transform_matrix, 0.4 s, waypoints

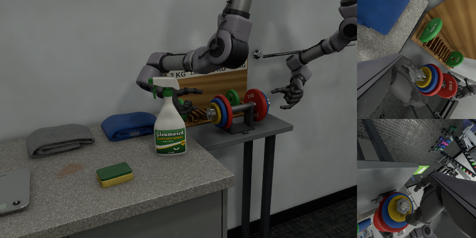R 175 -173 91, 31 95 0, -79 26 -55, 43, tips 15 7 124, 24 86 126, 5 43 74, -11 40 66, -27 37 59. L 300 204 149, -50 -86 -12, -36 8 93, 44, tips 15 -6 124, 24 -86 126, 5 -44 74, -11 -41 66, -27 -38 60. Base. Camera -516 1016 529, 70 -61 -36, -67 -74 -5
right matrix: 0.520 -0.794 0.314 0.175 -0.171 0.264 0.949 -0.173 -0.837 -0.547 0.001 0.091; gripper: 0.043; thumb: 0.015 0.007 0.124; index: 0.024 0.086 0.126; middle: 0.005 0.043 0.074; ring: -0.011 0.040 0.066; little: -0.027 0.037 0.059
left matrix: 0.788 -0.362 -0.499 0.300 -0.507 0.079 -0.858 0.204 0.350 0.929 -0.121 0.149; gripper: 0.044; thumb: 0.015 -0.006 0.124; index: 0.024 -0.086 0.126; middle: 0.005 -0.044 0.074; ring: -0.011 -0.041 0.066; little: -0.027 -0.038 0.060
base: 0.000 0.000 0.000

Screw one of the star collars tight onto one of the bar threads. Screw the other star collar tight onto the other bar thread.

right matrix: 0.520 -0.794 0.315 0.167 -0.172 0.264 0.949 -0.199 -0.837 -0.548 0.001 0.091; thumb: 0.015 0.006 0.124; index: 0.025 0.086 0.126; ring: -0.012 0.039 0.065; little: -0.027 0.038 0.059
left matrix: 0.822 -0.238 -0.518 0.303 -0.523 0.047 -0.851 0.216 0.227 0.970 -0.086 0.203; thumb: 0.015 -0.007 0.124; middle: 0.005 -0.044 0.073; ring: -0.012 -0.040 0.065; little: -0.027 -0.038 0.059
